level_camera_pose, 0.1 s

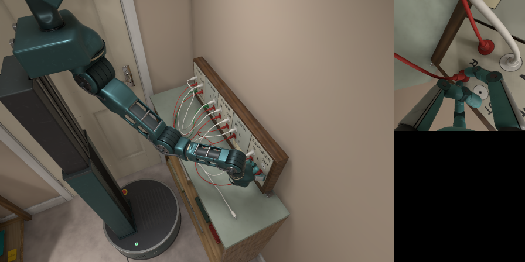R 235 882 492, 69 63 36, 55 -78 30, 31, tips 0 29 106, 18 10 152, -19 11 152. Base. Camera 1864, -2 77 64, 100 2 0
R559720373569563536555422530031t500500500i500500500m500500500 B500500500

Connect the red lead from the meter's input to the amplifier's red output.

R555721371569564534557423529028t500500499m503498501
